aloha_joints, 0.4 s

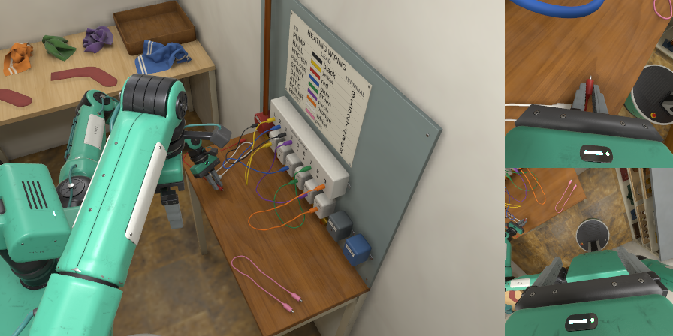R joints 160 13 -103 79 -24 107 -111, 351 7 1532, -1 0 -100, 0 -100 0, 110. L joints 92 93 -132 89 143 -38 -92, 439 599 833, 41 -46 -79, -75 -66 0, 14. Torso joints 688. Base. Camera 417 -467 2110, 10 66 -74, 99 -16 -1
[1.612, 1.616, -2.299, 1.546, 2.504, -0.661, -1.603, 0.12, 2.788, 0.222, -1.802, 1.382, -0.413, 1.867, -1.943, 1.00, 0.688, 0.000, 0.000, 0.000]

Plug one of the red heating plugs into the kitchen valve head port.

[1.492, 1.782, -2.080, 1.837, 2.045, -0.481, -0.954, 0.00, 2.786, 0.226, -1.804, 1.393, -0.415, 1.858, -1.942, 1.00, 0.692, 0.000, 0.000, 0.000]
